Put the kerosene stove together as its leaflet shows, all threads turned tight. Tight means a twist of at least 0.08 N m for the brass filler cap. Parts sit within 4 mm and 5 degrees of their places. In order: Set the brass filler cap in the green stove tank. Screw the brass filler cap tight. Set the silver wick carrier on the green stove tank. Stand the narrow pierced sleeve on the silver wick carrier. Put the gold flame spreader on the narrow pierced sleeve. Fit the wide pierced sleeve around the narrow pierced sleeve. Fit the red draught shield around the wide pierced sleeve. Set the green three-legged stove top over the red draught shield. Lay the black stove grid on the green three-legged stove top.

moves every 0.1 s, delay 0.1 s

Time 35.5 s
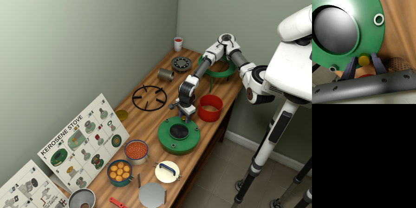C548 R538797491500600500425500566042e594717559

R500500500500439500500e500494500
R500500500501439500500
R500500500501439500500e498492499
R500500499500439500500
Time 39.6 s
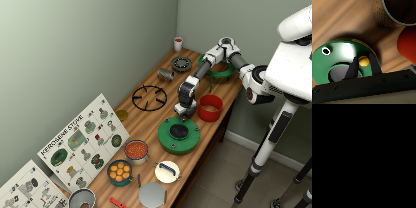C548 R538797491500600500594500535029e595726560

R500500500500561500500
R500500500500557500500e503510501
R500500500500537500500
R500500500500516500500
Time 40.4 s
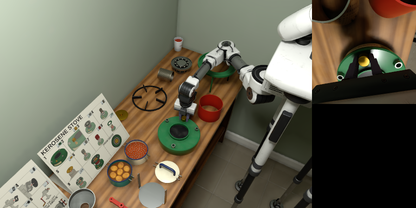C548 R538797491500600500592500462029e596730560

hold
hold
hold
hold
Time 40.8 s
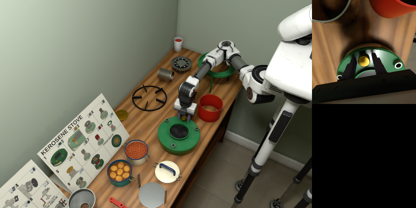C548 R538797491500600500593500462042e596730560

R500500500500497500500
R500500500500477500500
R500500500500455500500e498490500
R500500500500442500500
R500500500500440500500e498487500
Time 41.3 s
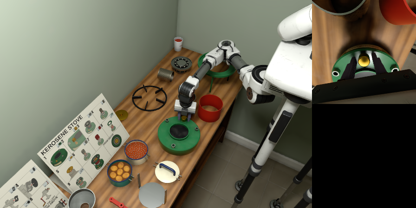C548 R538797491500600500600500501042e596727560

R500499500500439500500
R500500500500439500500
R500500500500439500500e499491500
R500500500500440500500
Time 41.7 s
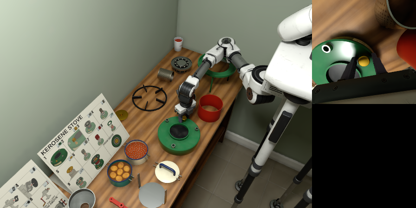C548 R538797491500600500566500575042e595723559

R500500500500439500500
R500501500500439500500e500492500
R500500500500439500500
R500499500500440500500e500491500
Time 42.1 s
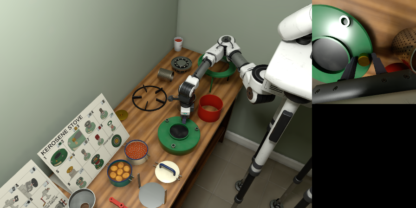C548 R538798491500600500489500599042e595720559

R500498500500439500500
R500500500500439500500e499491500
R500501500500439500500
R500500500500440501500e498492498
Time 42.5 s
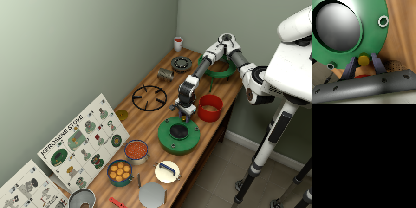C548 R538797491500600500419500558042e594717559

R500500500500439501500
R500500500501439500500
R500501500501439500500e498494499
R500500500500439500500
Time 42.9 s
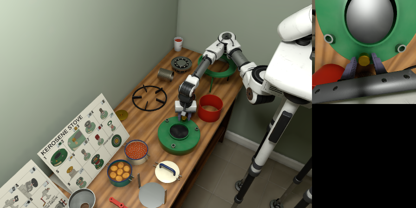C548 R538797491500600500402500478042e593715558

R500500500500439500500e499492499
R500499500500443500500
R500500500500463500500
R500500500500485500500
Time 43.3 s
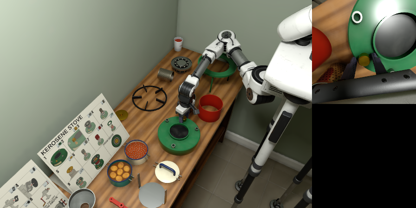C548 R538797491500600500447500415042e593713558

R500500500
R500500500500500500460
R500500500500500500460
R500500500500500500460
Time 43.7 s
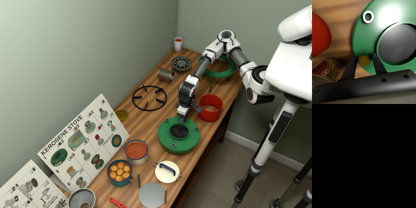C548 R538797491500600500452500412041e593713558

hold
R500500500500500500471
hold
R500500500500504500500
R500500500500523500500e500500500
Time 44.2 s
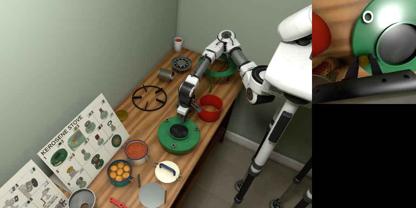C548 R538797491500600500452500412028e593713558

R500500500500545500500
R500500500500558500500e501504501
R500500500500560500500
R500500500500560500500e501506501
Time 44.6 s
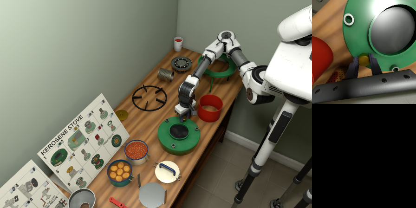C548 R538797491500600500411500455028e593714558

R500500500500561500500
R500500500500561500500e501506501
R500500500499561500500
R500500500500561500500e501503501
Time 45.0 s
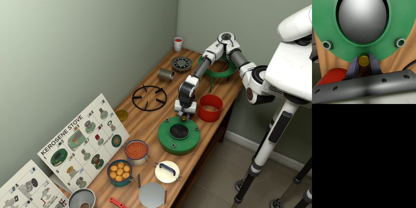C548 R538797491500600500407500536028e594717559

R500500500500561500500
R500500500500561500500
R500500500500561500500e503508502
R500500500500561500500
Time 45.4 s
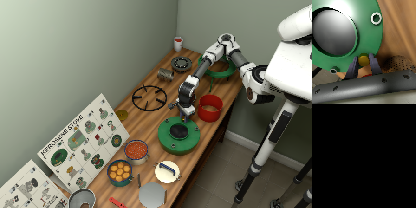C548 R538797491500600500465500594028e594720559

R500500500500561500500e503506502
R500500500500561500500
R500500500500560500500
R500500500500560500500e502508502
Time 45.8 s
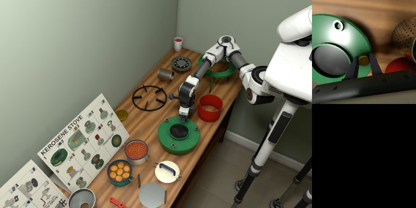C548 R538797491500600500546500589028e595724559

R500500500500561500500
R500500500500561500500e502507501
R500500501500561500500
R500500501500561500500
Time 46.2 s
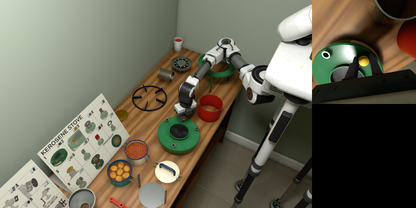C548 R538798491500600500597500526028e596727560

R500500500500557500500e503511501
R500500500500538500500
R500500500500518501500
hold
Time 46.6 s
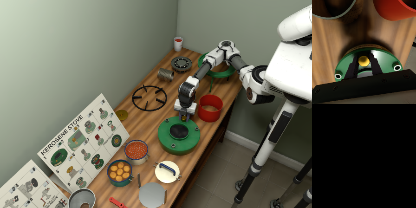C548 R538798491500600500593500464029e596730560

hold
R500500500500500500513
hold
hold
hold
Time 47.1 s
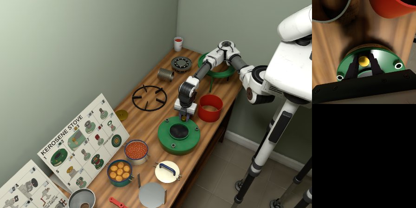C548 R538798491500600500593500462034e596730560

hold
hold
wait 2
R500485501
R499470503500500500540
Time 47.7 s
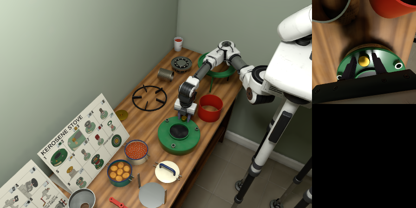C548 R538796491500600500593500462042e597729560

R495462515500499500540e509478503
R491466529500497500540
R487475543500496500540
R486486550500495500540
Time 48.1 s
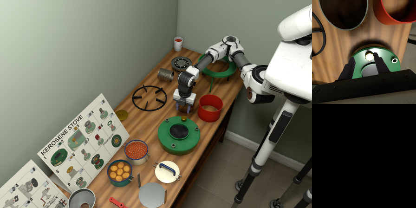C548 R535782501500600500594500465065e603722561

R487495554500494500540
R488499555500493500531e522500503
R490502556500493500500e519500502
R492503556501493500500e515500501
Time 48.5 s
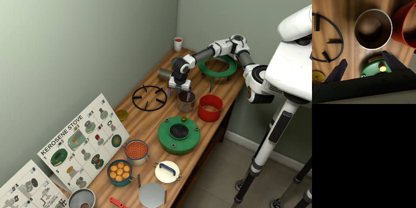C548 R530781523500600500596500474110e611722562

R494504556501492500500e514502501
R496504556500492500500e514503501
R498503556500492500500e512502501
R500503556501492500500e509502500
